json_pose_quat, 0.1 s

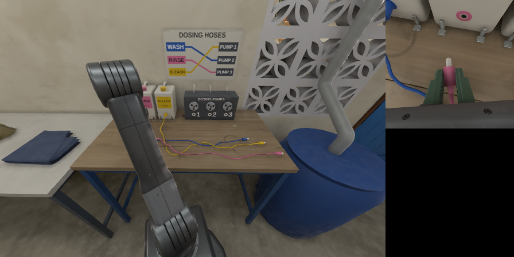R 703 124 66, 56 1 -83, 2 -100 0, 16. Base. Camera -85 -22 553, 77 -20 -61, -26 -97 0
{"arm": {"position": [0.703, 0.124, 0.066], "rotation": [0.002, -0.956, -0.009, -0.294], "gripper": 0.016}, "base": [0.000, 0.000, 0.000]}

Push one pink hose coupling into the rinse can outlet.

{"arm": {"position": [0.733, 0.115, 0.059], "rotation": [-0.022, -0.954, 0.066, -0.293], "gripper": 0.000}}
